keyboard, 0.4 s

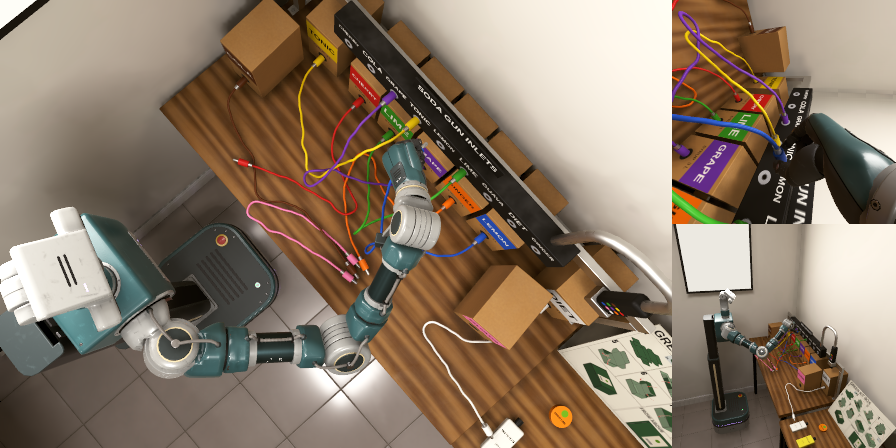R 173 1023 234, 54 69 48, -66 -1 75, 3, tips 15 34 124, 16 60 125, 6 45 63, -10 42 56, -22 41 51. Base. Camera 1338, 1 100 9, 100 -1 0

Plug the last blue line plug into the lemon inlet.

> x3
